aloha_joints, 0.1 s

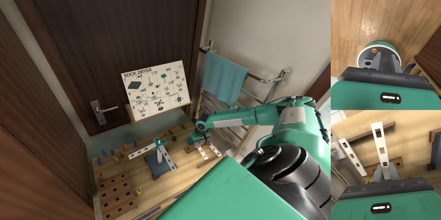R joints 28 76 -67 95 71 -54 -140, 417 -538 891, 0 1 -100, 30 95 1, 21. L joints -50 -3 27 98 -157 53 -123, 4 401 704, 0 0 -100, 100 3 0, 30. Torso joints 859. Base. Head -38 42. Camera 117 -54 1658, 59 -46 -66, -61 -79 0
[-0.876, -0.061, 0.467, 1.719, -2.740, 0.928, -2.147, 0.27, 0.497, 1.320, -1.171, 1.653, 1.243, -0.946, -2.452, 0.19, 0.859, 0.000, 0.000, 0.000, -0.656, 0.725]

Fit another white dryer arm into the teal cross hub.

[-0.876, -0.061, 0.467, 1.719, -2.740, 0.928, -2.147, 0.27, 0.527, 1.331, -1.123, 1.727, 1.246, -1.040, -2.087, 0.09, 0.859, 0.000, 0.000, 0.000, -0.655, 0.726]
